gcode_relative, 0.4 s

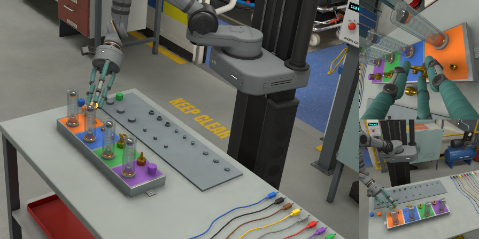R 618 -22 104, 52 65 -56, 68 -71 -19, 32. Base. Camera 1232 1496 990, -46 -74 -50, -87 48 9

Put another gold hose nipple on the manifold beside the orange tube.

G91 G1 X15.8 Y-31.1 Z-3.5 A24.3 B-3.8 C-2.6 S22.6
